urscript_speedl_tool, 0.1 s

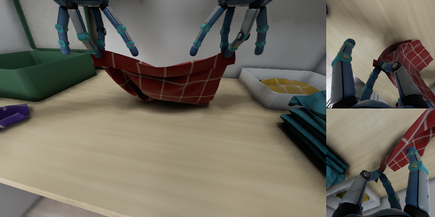R 142 39 287, -1 100 10, -8 -10 99, 0, tips 0 -6 123, 75 0 122, 0 5 122, -75 0 122. L -141 39 284, -1 99 10, 5 -10 99, 0, tips 0 6 122, 75 0 122, 0 -6 122, -79 0 121. Base. Head -5 34. Camera 1014, 0 56 83, 100 0 0

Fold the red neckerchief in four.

speedl(in_tool([0.045, 0.098, -0.097, -0.19, 0.03, -0.05]), a=5) # right
rq_move(255) # right
set_thumb([0.000, 0.000, 0.000]) # right
set_index([0.000, 0.000, 0.000]) # right
set_middle([0.000, 0.000, 0.000]) # right
set_ring([0.000, 0.000, 0.000]) # right
speedl(in_tool([0.059, 0.079, -0.098, -0.18, 0.05, -0.04]), a=5) # left
rq_move(255) # left
set_thumb([0.000, 0.000, 0.000]) # left
set_index([0.000, 0.000, 0.000]) # left
set_middle([0.000, 0.000, 0.000]) # left
set_ring([0.000, 0.000, 0.000]) # left
set_base([0.000, 0.000, 0.00])
set_head([0.00, 0.00])
